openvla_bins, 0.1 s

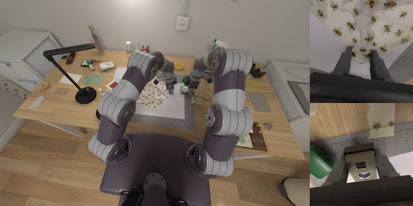R 246 -92 786, 1 50 87, -16 86 -49, 56. L 117 -94 814, 21 48 85, -1 -87 49, 40. Base. Camera 684, 0 -50 -87

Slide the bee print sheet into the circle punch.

128 128 128 128 128 128 125 128 128 128 127 128 128 81 128 128 128
